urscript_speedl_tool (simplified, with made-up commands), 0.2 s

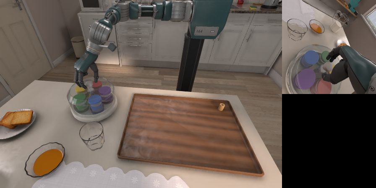R -239 379 548, -3 100 1, -69 -1 -72, 44, tips 14 17 124, 23 76 125, 6 76 126, -10 40 64, -21 39 58. Base. Camera 529, -1 63 77, 100 2 0

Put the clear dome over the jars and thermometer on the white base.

speedl(in_tool([-0.002, 0.001, -0.056, 0.00, 0.00, 0.00]), a=5)
rq_move(138)
set_thumb([0.000, 0.000, 0.000])
set_index([0.000, 0.000, 0.000])
set_middle([0.000, 0.000, 0.000])
set_ring([0.000, 0.000, 0.000])
set_little([0.000, 0.000, 0.000])
set_base([0.000, 0.000, 0.00])
